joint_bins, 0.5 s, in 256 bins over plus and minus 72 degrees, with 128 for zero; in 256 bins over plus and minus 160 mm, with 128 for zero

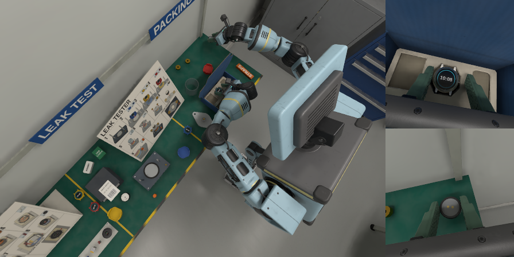R joints 114 39 -76 65 -119 55 29, 788 -334 83, 69 2 -72, 3 -100 0, 37. L joints 123 -8 -99 86 -130 86 100, 552 -122 39, 65 2 -76, 3 -100 0, 56. Torso joints 316. Base. Camera 407 390 1003, 12 -23 -97, -77 -64 6

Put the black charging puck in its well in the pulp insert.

131 162 130 181 134 140 137 76 134 129 131 130 134 130 127 121 128 128 128 128
